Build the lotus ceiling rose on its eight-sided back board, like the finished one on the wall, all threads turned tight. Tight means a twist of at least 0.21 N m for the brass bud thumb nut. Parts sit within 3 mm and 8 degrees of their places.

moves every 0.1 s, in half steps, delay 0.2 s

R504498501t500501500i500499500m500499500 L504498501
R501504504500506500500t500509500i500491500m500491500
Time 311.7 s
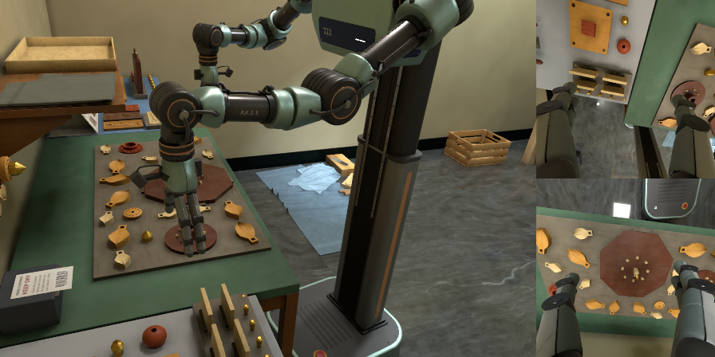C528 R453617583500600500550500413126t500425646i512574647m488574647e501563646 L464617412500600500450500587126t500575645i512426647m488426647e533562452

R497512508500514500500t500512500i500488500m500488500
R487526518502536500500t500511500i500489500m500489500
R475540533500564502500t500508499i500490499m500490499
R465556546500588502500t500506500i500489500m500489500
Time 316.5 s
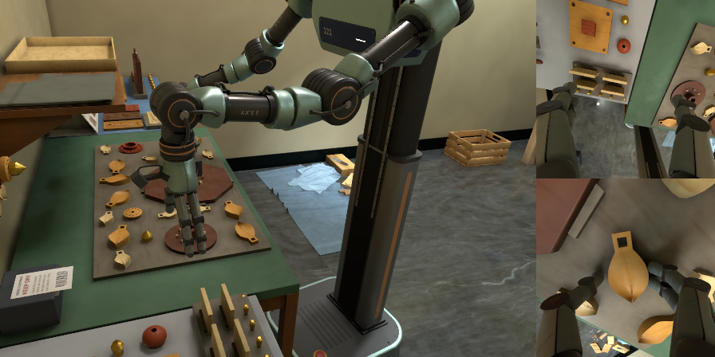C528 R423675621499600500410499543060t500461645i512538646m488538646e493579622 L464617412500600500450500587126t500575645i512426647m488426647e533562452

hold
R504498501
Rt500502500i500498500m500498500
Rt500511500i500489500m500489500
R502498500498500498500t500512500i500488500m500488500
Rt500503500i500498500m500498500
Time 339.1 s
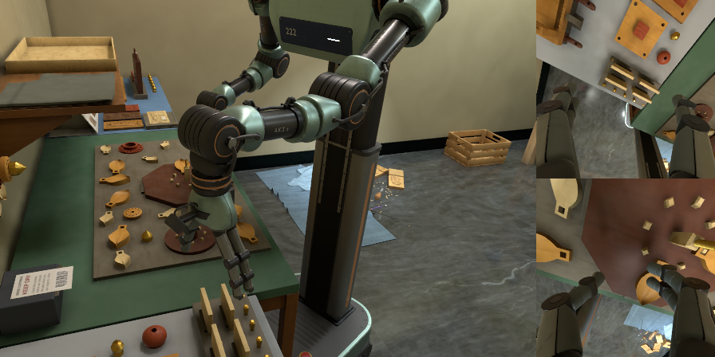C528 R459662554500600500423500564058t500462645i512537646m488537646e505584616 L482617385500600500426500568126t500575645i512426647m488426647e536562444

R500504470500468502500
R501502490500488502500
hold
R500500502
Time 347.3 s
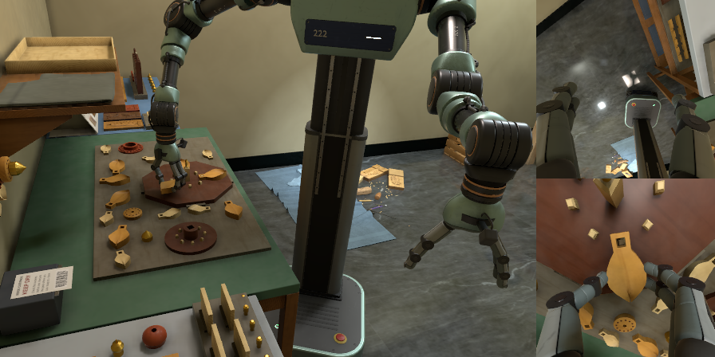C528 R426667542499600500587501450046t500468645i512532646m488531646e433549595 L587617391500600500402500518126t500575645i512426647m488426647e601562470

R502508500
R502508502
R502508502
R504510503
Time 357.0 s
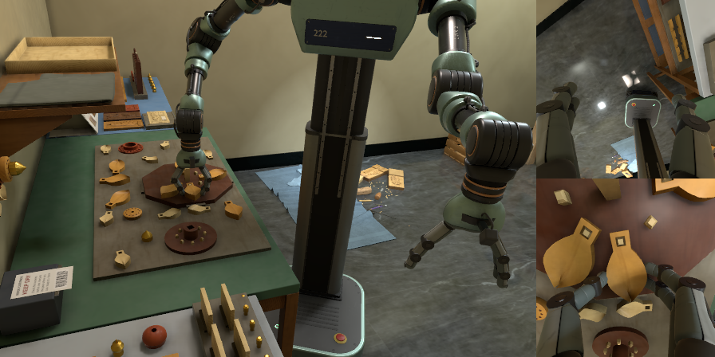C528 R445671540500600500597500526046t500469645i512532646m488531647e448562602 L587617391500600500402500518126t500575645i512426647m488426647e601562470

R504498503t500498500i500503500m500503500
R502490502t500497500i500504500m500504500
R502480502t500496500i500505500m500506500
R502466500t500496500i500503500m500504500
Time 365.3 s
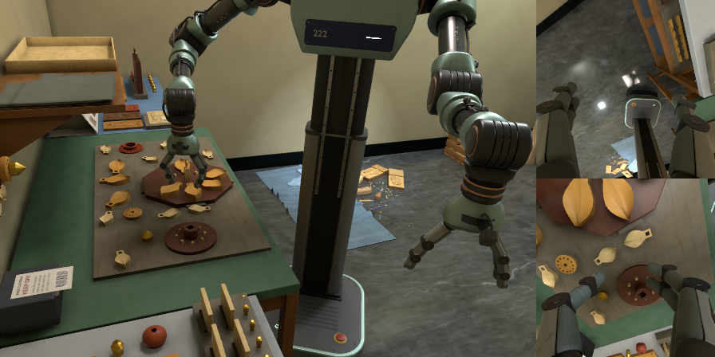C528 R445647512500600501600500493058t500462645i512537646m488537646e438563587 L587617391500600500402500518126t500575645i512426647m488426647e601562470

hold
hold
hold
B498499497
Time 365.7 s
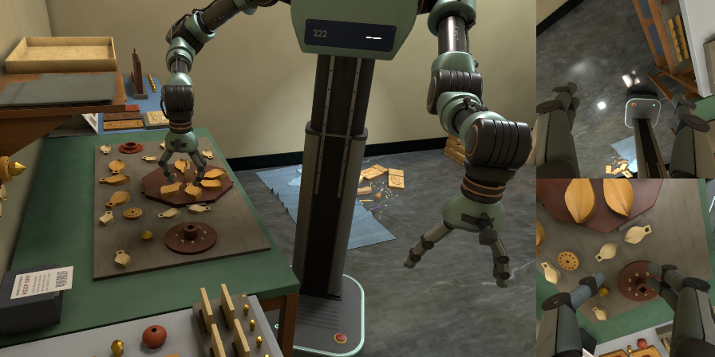C528 R445645511500600500600500492058t500462645i512537646m488537646e436561586 L587617391500600500402500518126t500575645i512426647m488426647e601562470

B491496485
B480492468
B470489452
B463486441
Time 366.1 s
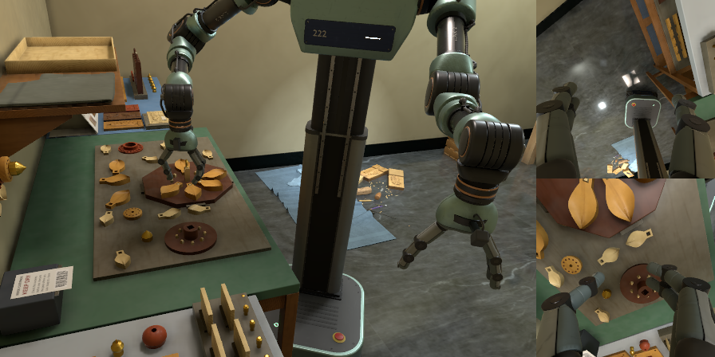C528 R443645515500600501599500489058t500462645i512537646m488537646e436561590 L581618392500600501402500521126t500575645i512426647m488426647e599562470

B459485435
B458485434
B462487440
B468488448
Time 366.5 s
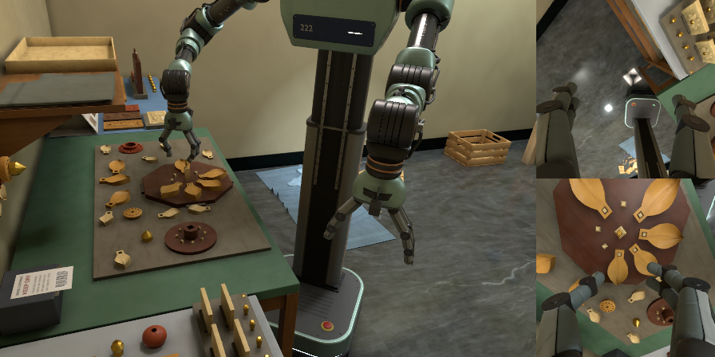C528 R434645556501600500596499472058t500462645i512537646m488537646e439561626 L547617409500600500407500538126t500575645i512426647m488426647e581562481

B478492463
B489496480
hold
hold
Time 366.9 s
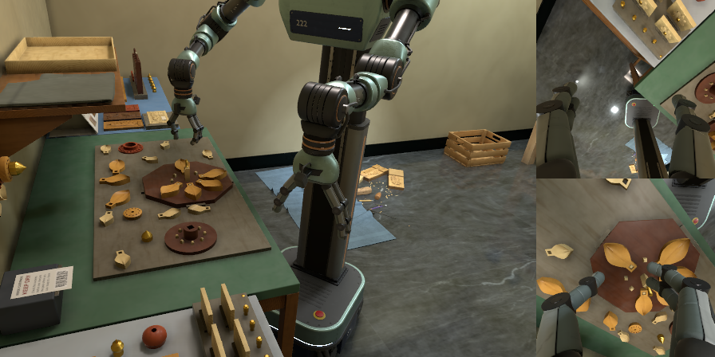C528 R432645586500600499591499459058t500462645i512537646m488537646e449562657 L525616426500600500414500550126t500575645i512426647m488426647e565561492

hold
hold
hold
hold
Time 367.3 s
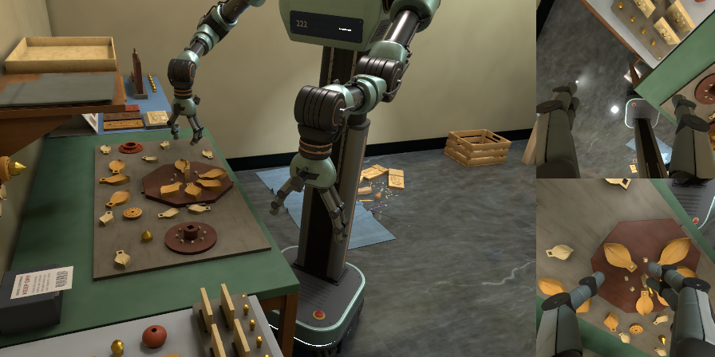C528 R432645584500600500591500459058t500462645i512537646m488537646e450562659 L524618423500600500414500550126t500575645i512426647m488426647e565561493

hold
hold
hold
hold
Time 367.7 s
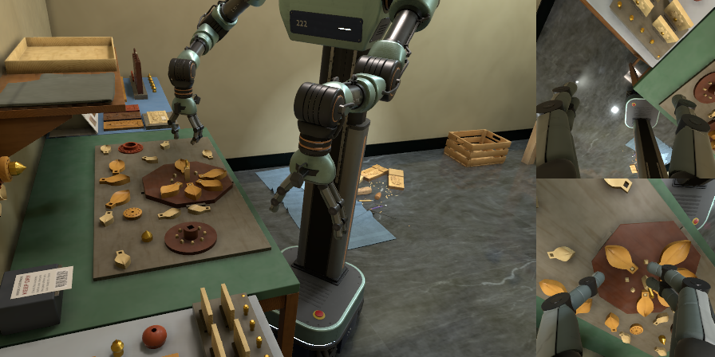C528 R432645586500600500591500459058t500462645i512537646m488537646e449561659 L524617425500600500414500550126t500575645i512426647m488426647e565562493

R502502502 L504502503
R503516505e502520498 L503516505e500516500
R504532503e502538498 L504532503e498532498
R502546500e506554497 L502546500e498540498
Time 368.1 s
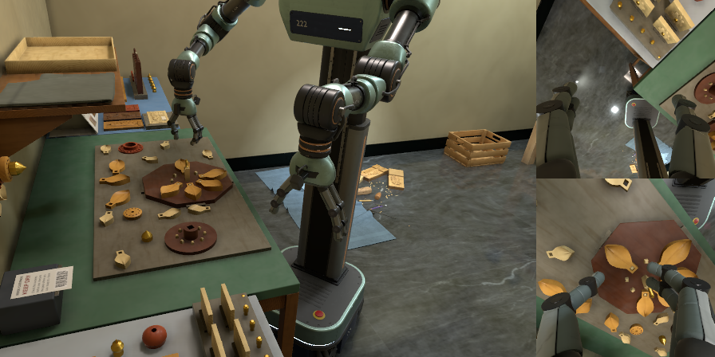C528 R432646585500600500591500459058t500462645i512537646m488537646e450562659 L524618425500600500414500550126t500575645i512426647m488426647e565562493

R500548498e509556495 L502548498e498538498
R502546500e506552497 L502548500e498540498
R502538502e500544498 L504540503e500540500
R504532503e496536499 L504532503e498538500
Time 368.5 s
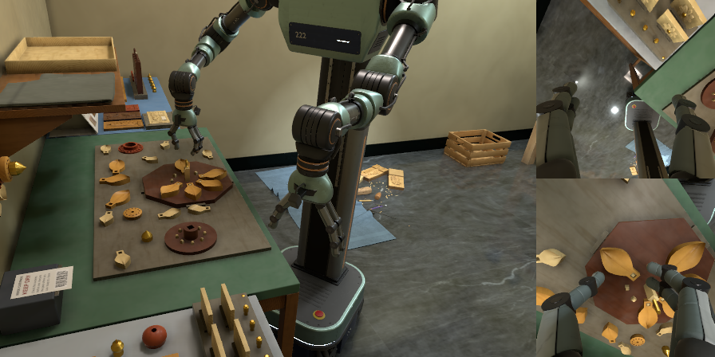C528 R432656585501600500591499459058t500462645i512537646m488537646e451572659 L524628424500600500414500550126t500575645i512426647m488426647e565570493

R504522503e488524502 L504522503e498536498
hold
hold
hold
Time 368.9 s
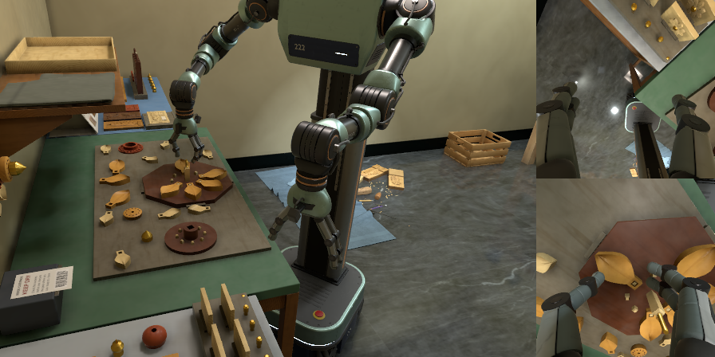C528 R432663586500600500591500459058t500462645i512537646m488537646e450579659 L524635425500600500414500550126t500575645i512426647m488426647e565579493

hold
hold
R494500501500508500500t500499500i500502500m500502500 L502500502
R482502501500522500500
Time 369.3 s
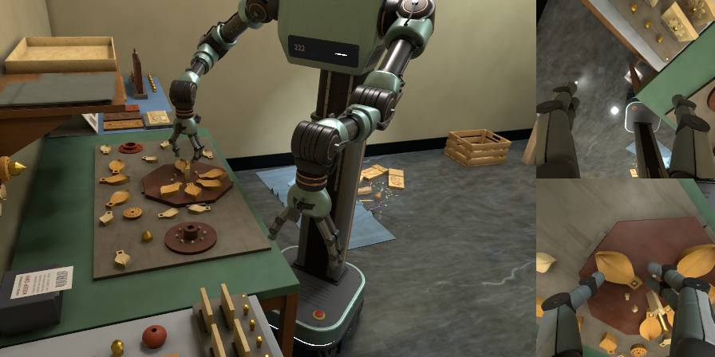C528 R432662585500600500591500459058t500462645i512537646m488537646e449579659 L524634425500600500414500550126t500575645i512426647m488426647e565579493

R459504502500550500500
R437506503500576500500
R419506503500596502500
R411508502500606502500
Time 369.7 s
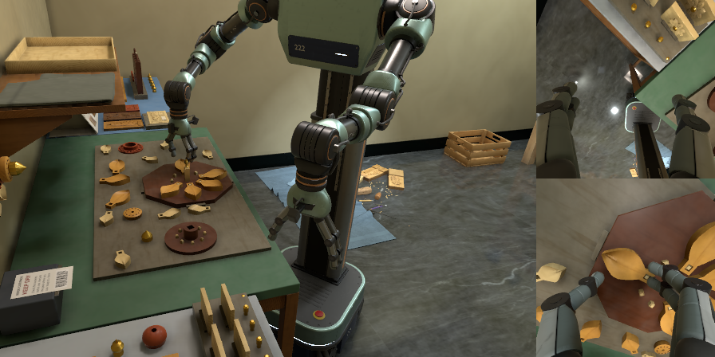C528 R425663586501600500577499436060t500461645i512538646m488538646e448578658 L524635425500600500414500550126t500575645i512426647m488426647e565579493

R411508504500608500500
R409508503500612500500
R407508503500612502500
R409506503500610502500
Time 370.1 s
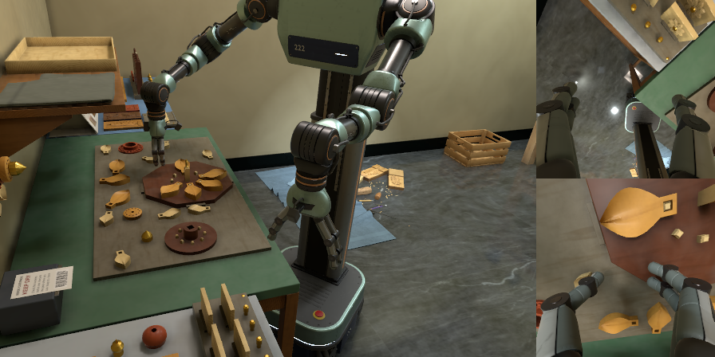C528 R408665586501600500519500402060t500461645i512539646m488538646e444580652 L524635425500600500414500550126t500575645i512426647m488426647e565579493

R409506503500610502500
R411506504502610502500
R415508502502606502500
R421508501500596502500
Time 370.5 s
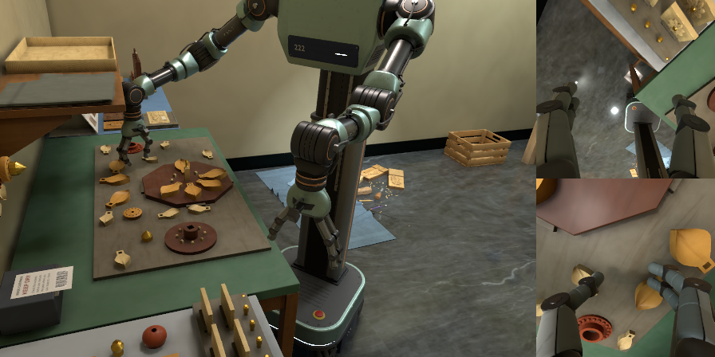C528 R385668586501600500432500427061t500461645i512539646m488538646e441585641 L524635425500600500414500550126t500575645i512426647m488426647e565579493

R441506502500572502500
R465504503502544502500
R485504504502520502500
R498502502
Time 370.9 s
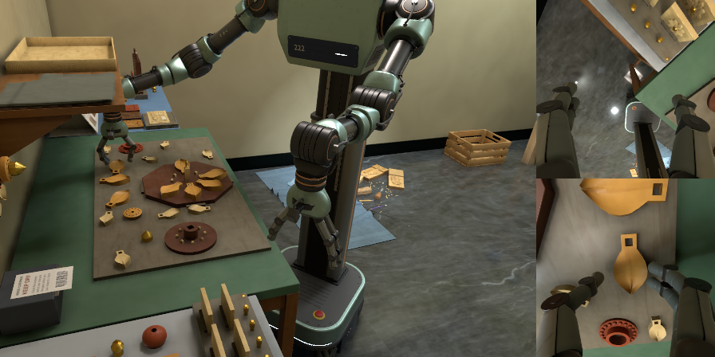C528 R370670586501600500402501481061t500461645i512539646m488538646e436587625 L524635425500600500414500550126t500575645i512426647m488426647e565580493

R502498500500500502500
hold
hold
R504502503
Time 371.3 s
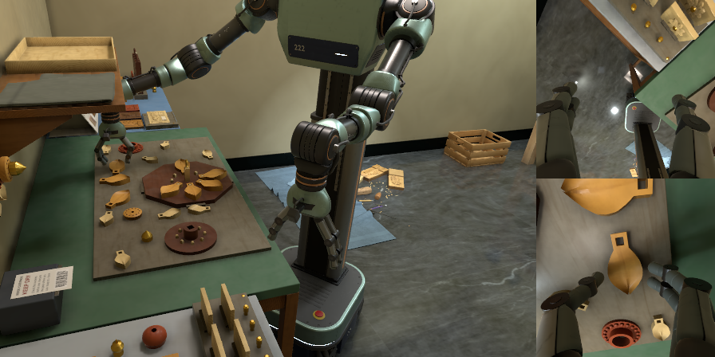C528 R369671586500600500401500487061t500461645i512539646m488538646e436587622 L524635425500600500414500550126t500575645i512426647m488426647e565580493

R506506501
R508512501
R506514501
R504514501
R502510498
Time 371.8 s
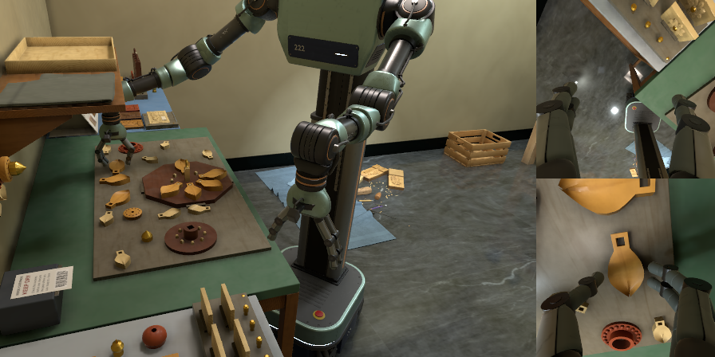C528 R369673587500600500401500486061t500461645i512539646m488538646e436587621 L524635425500600500414500550126t500575645i512426647m488426647e565580493

hold
hold
R504496503
hold
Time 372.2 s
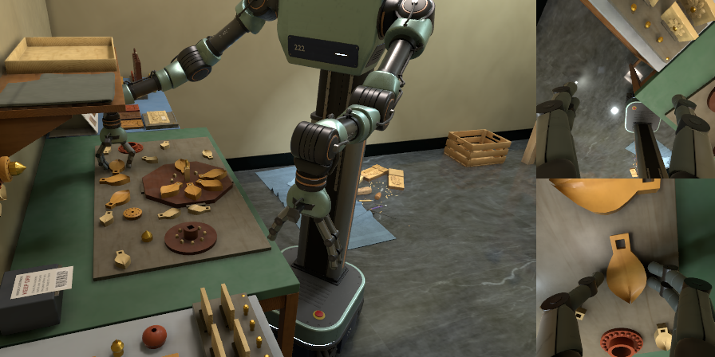C528 R369675586500600500401500486061t500461645i512539646m488538646e436588619 L524635425500600500414500550126t500575645i512426647m488426647e565580493

Rt500504500i500496500m500496500
Rt500512500i500488500m500488500
hold
Rt500503500i500498500m500498500
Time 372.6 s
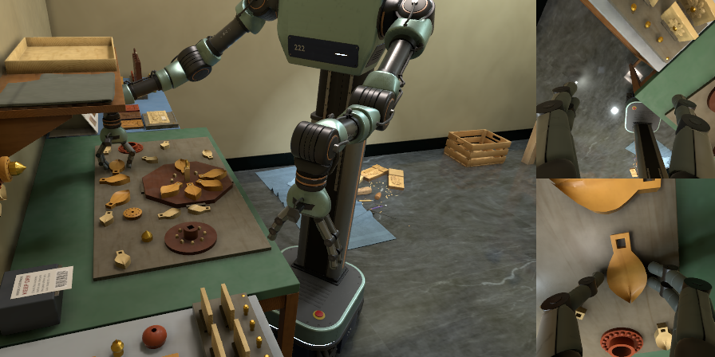C528 R369675586500600500401500486060t500461645i512538646m488538646e436588619 L524635425500600500414500550126t500575645i512426647m488426647e565580493

Rt500508498i500496499m500495499
R504494501t500515496i500491498m500490498
R504490501t500517495i500488497m500487497
R504480501500494502500t500518495i500486497m500485497
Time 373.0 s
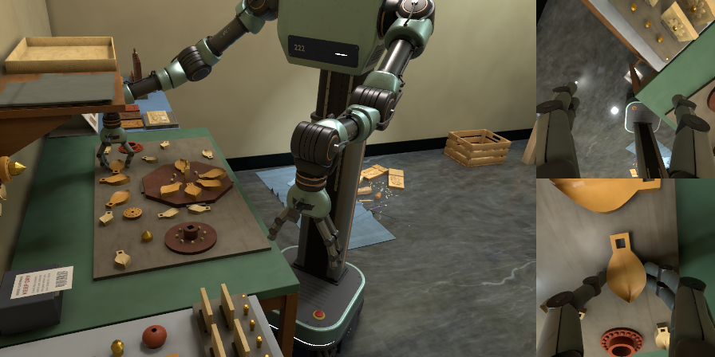C528 R369675586500600500401500486049t500467646i512533647m488533647e436588619 L524635425500600500414500550126t500575645i512426647m488426647e565580493

R511474495500484502500i500485497
R526474486500456500500m500485497
R542476474500428500500i500486497
R556478463500406500500
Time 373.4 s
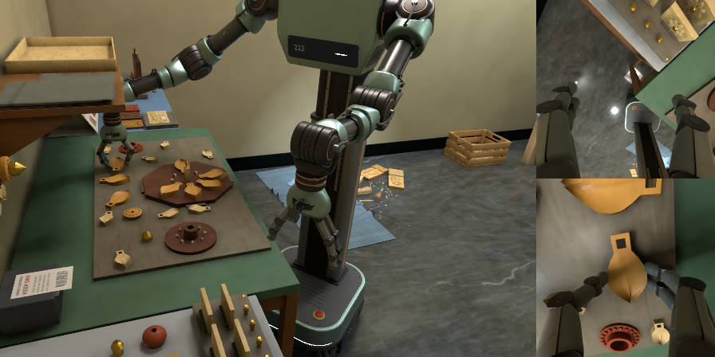C528 R370672586499600500402499481046t500469645i512532646m488532646e437588623 L524635425500600500414500550126t500575645i512426647m488426647e565580493

R569480455502390500500
R580484449502384500500
R589488440500386498500
R601490431500394498500
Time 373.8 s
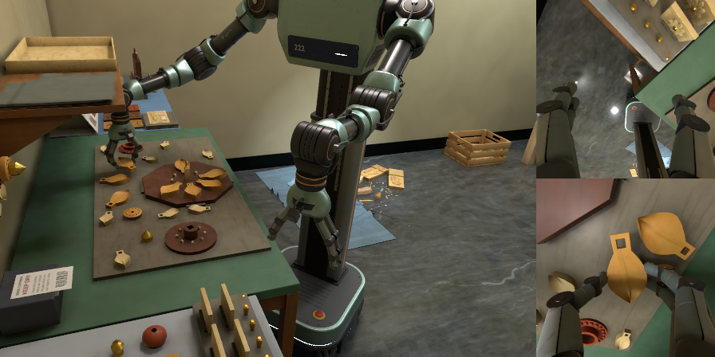C528 R381668578499600500435500424046t500469645i512532646m488532646e440590629 L524635425500600500414500550126t500575645i512426647m488426647e565580493

R610492424500406498500
R600496433500436500500
R582498445500462500500
R551500467500482500500
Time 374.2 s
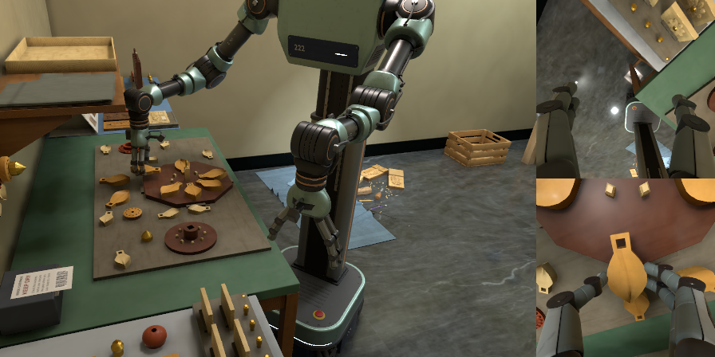C528 R399666566499600500500500400046t500469645i512532646m488532646e449598627 L524635425500600500414500550126t500575645i512426647m488426647e565579493

R522502485
R506502497500500498500
R502502500500500498500
hold
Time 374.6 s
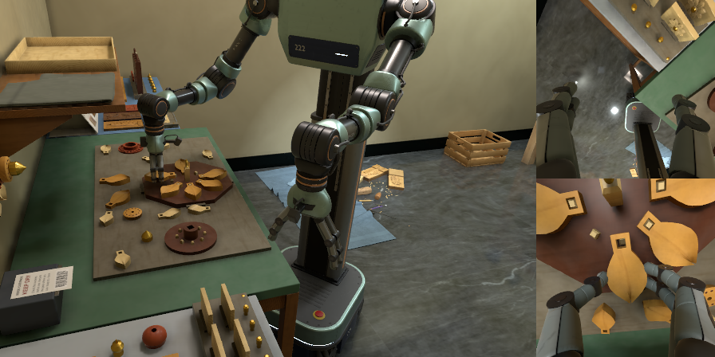C528 R414667555499600500526500403046t500469645i512532646m488532646e457604623 L524635424500600500414500550126t500575645i512426647m488426647e565579493

hold
R502498502
hold
hold
hold
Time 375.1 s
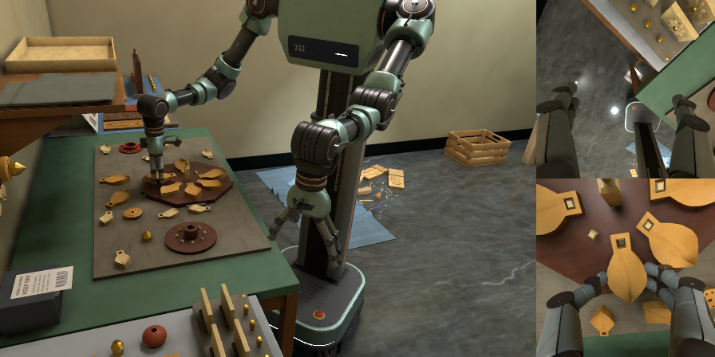C528 R414667555500600500526500403046t500469645i512532646m488532646e457604622 L524635425500600500414500550126t500575645i512426647m488426647e565580493

hold
R502500500
R502504500
R502506500
R502508502
R502508502
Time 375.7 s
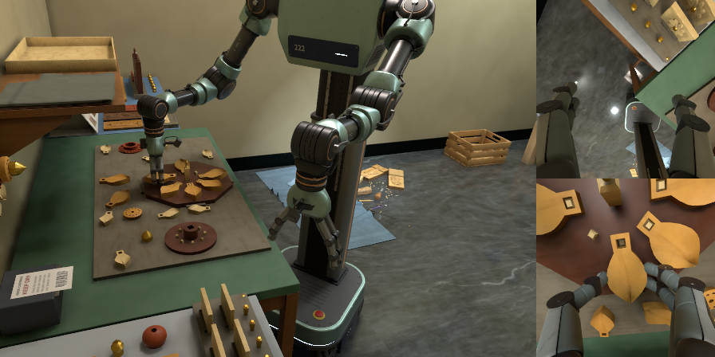C528 R414668555500600500526500403046t500469645i512532646m488532646e457604622 L524635425500600500414500550126t500575645i512426647m488426647e565580493

R502510500
R502510500
R502508502
R502504502
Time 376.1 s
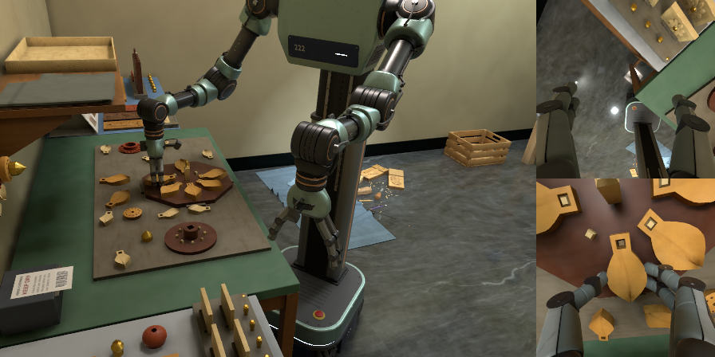C528 R414670555500600500526500403046t500469645i512532646m488532646e458605621 L524635425500600500414500550126t500575645i512426647m488426647e565580493

hold
hold
Rt500515497i500488498m500487498
R502500500t500506499i500495499m500495499
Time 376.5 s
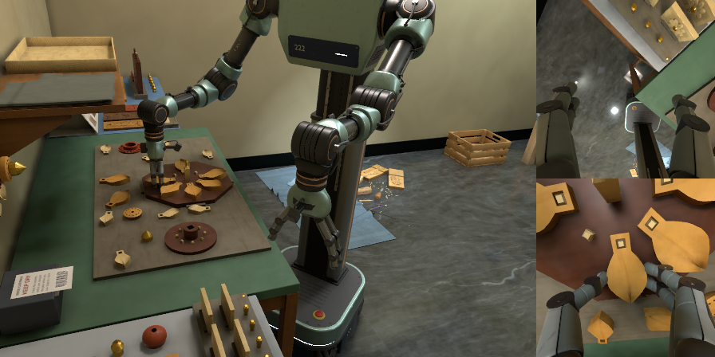C528 R414671555500600500526500403046t500469645i512532646m488532646e458605621 L524635425500600500414500550126t500575645i512426647m488426647e565580493

Rt500499500i500501500m500501500
R502498498t500498500i500502500m500502500
R502492498498500500500t500498500i500503500m500503500
R502482500t500497500i500504500m500504500
R502468502t500497500i500504500m500504500
R500460500500504500500t500497500m500502500
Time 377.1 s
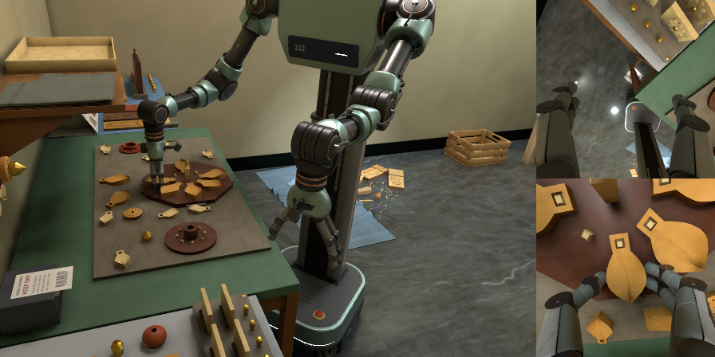C528 R414671555500600500526500403051t500466645i512534646m488534646e458605621 L524635425500600500414500550126t500575645i512426647m488426647e565579493

R495464493500520500500t500498500m500501500
R486474486500540500500t500498500
R477486477500570500500
R468494467500594500500
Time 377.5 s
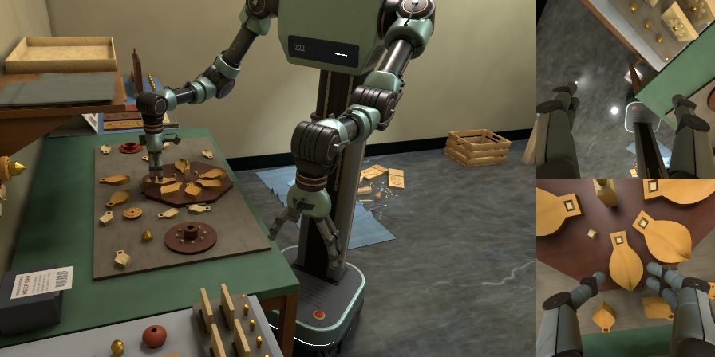C528 R414665555500600499523499403057t500463645i512537646m488537646e456603622 L524635425500600500414500550126t500575645i512426647m488426647e565580493

R463502464500606500500
R465508463500610500500
R465510463500612500500
R463510462500612502500
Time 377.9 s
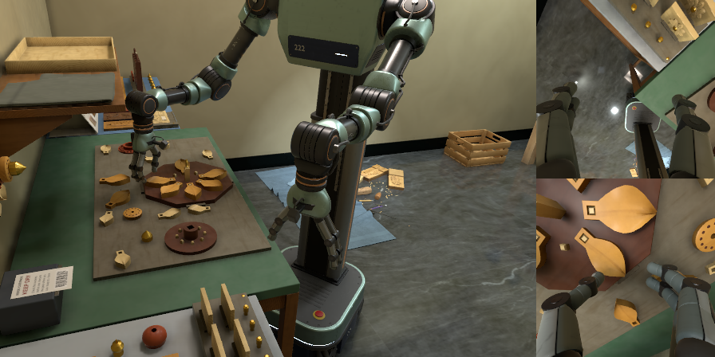C528 R407663548500600500458500409059t500462645i512537646m488537646e453603613 L524635425500600500414500550126t500575645i512426647m488426647e565579493

R463510464500610502500
R463510464498610502500
R465510465498604502500
R468508467500598500500
